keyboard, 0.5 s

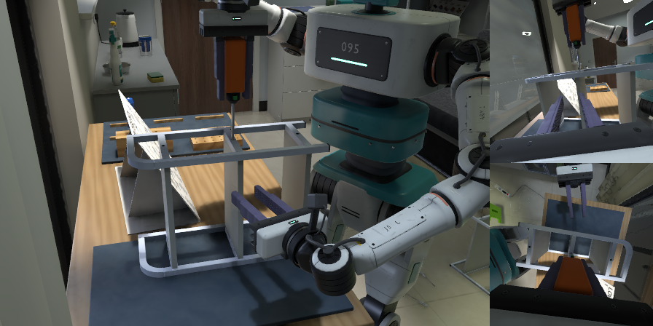R -23 279 926, -1 100 -3, -97 -2 -26, 42. L 7 442 780, -49 0 87, 87 1 49, 40. Base. Camera 675, 0 43 90, 100 0 0

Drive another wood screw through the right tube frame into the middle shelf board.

R> r2 x10
